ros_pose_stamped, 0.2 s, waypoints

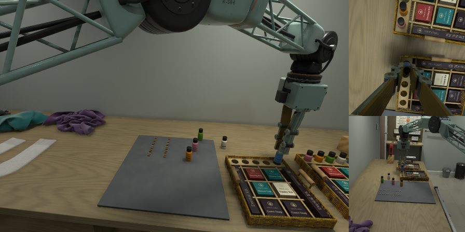R 590 -917 102, 0 0 -100, -100 -2 0, 18. Base. Camera 7 -571 442, 92 9 -39, 10 -99 2
pose: {position: {x: 0.5898, y: -0.9168, z: 0.1018}, orientation: {x: 0.714, y: -0.700, z: -0.001, w: 0.001}}
gripper: {position: 0.0179}
base: {forward: 0.0000, left: 0.0000, turn_left: 0.000}

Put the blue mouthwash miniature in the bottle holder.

pose: {position: {x: 0.5899, y: -0.9178, z: 0.0968}, orientation: {x: 0.715, y: -0.699, z: -0.002, w: 0.001}}
gripper: {position: 0.0104}
